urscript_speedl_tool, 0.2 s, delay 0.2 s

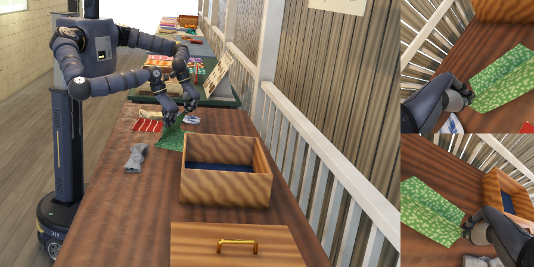R -104 573 1729, -18 98 7, 92 19 -35, 0, tips 15 42 125, 24 50 126, 9 51 127, -10 43 56, -22 42 51. L -18 573 1955, -18 98 7, -92 -19 35, 0, tips 13 -42 124, 24 -47 125, 4 -49 127, -10 -43 56, -22 -42 51. Base. Camera 686, 3 33 94, 100 -8 0

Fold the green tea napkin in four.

speedl(in_tool([0.000, 0.088, 0.046, 0.24, -0.02, 0.00]), a=5) # right
rq_move(255) # right
set_thumb([0.000, 0.000, 0.000]) # right
set_index([0.000, 0.000, 0.000]) # right
set_middle([0.000, 0.000, 0.000]) # right
set_ring([0.000, 0.000, 0.000]) # right
set_little([0.000, 0.000, 0.000]) # right
speedl(in_tool([0.001, -0.088, 0.045, -0.27, 0.02, 0.00]), a=5) # left
rq_move(255) # left
set_thumb([0.000, 0.000, 0.000]) # left
set_index([0.000, 0.000, 0.000]) # left
set_middle([0.000, 0.000, 0.000]) # left
set_ring([0.000, 0.000, 0.000]) # left
set_little([0.000, 0.000, 0.000]) # left
set_base([0.000, 0.000, 0.00])
